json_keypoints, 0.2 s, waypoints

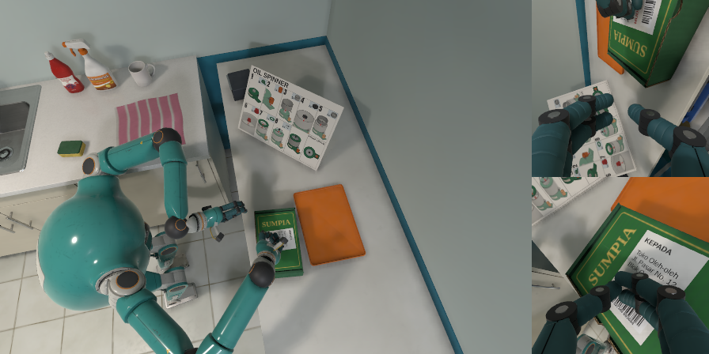R 587 -248 99, 37 58 -73, 42 -80 -42, 0, tips 0 -7 144, 12 2 146, -12 5 146. L 516 -132 161, 84 10 -53, -54 8 -84, 15, tips 0 17 145, 12 -16 146, -12 -16 146. Base. Camera 486 -545 1164, 15 44 -89, 92 -39 -4
{"right": {"points": [542.8, -316.8, 186.9, 582.9, -239.7, 103.5, 591.4, -255.7, 95.2], "thumb": [0.0, -7.2, 144.4], "index": [11.5, 2.2, 145.9], "middle": [-11.5, 5.0, 145.9]}, "left": {"points": [414.8, -144.4, 225.0, 506.2, -130.8, 146.5, 525.3, -133.8, 176.2], "thumb": [0.0, 17.0, 145.1], "index": [11.5, -15.5, 146.4], "middle": [-11.5, -15.6, 146.1]}, "base": [0.0, 0.0, 0.000]}

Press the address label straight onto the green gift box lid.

{"right": {"points": [536.5, -314.4, 175.8, 576.3, -237.1, 92.6, 584.8, -253.1, 84.1], "thumb": [0.0, -6.4, 144.3], "index": [11.5, 1.2, 145.4], "middle": [-11.5, 3.9, 145.6]}, "left": {"points": [415.4, -144.5, 224.5, 506.6, -130.8, 145.7, 526.0, -133.9, 175.8], "thumb": [0.0, 17.2, 145.1], "index": [11.5, -15.8, 146.5], "middle": [-11.5, -15.7, 146.0]}, "base": [0.0, -0.3, 0.000]}
